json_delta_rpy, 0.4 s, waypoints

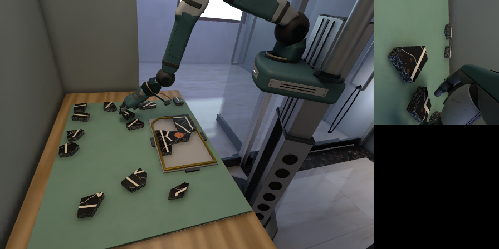R 647 175 48, 52 -33 -79, 53 85 -1, 36, tips 15 12 125, 15 82 126, 6 43 74. Base. Camera 261 866 515, 13 -82 -56, -97 -23 11

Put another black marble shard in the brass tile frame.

{"arm": {"position": {"x": 0.3, "y": 0.2, "z": -2.5}, "rotation": {"roll": 0.2, "pitch": -0.1, "yaw": -0.1}, "thumb": {"thumb_x": 0.1, "thumb_y": -0.4, "thumb_z": 0.0}, "index": {"index_x": 0.0, "index_y": 0.2, "index_z": 0.0}, "middle": {"middle_x": 0.0, "middle_y": 0.3, "middle_z": -0.4}}}
